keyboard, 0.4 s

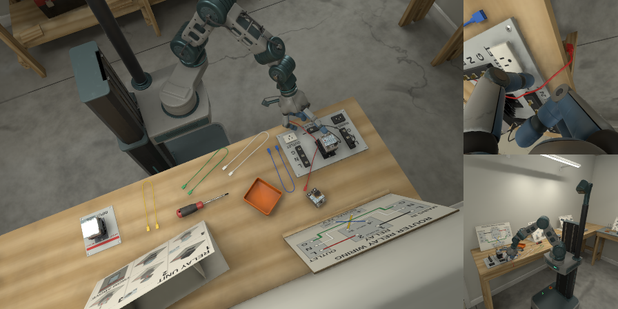R 183 1099 579, 30 91 -30, 70 0 72, 33, tips 0 -26 158, -24 0 99, 0 26 157, -126 0 136. Base. Camera 1996, -7 92 38, 100 7 0

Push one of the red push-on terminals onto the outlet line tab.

> a2 f4 s3 x1
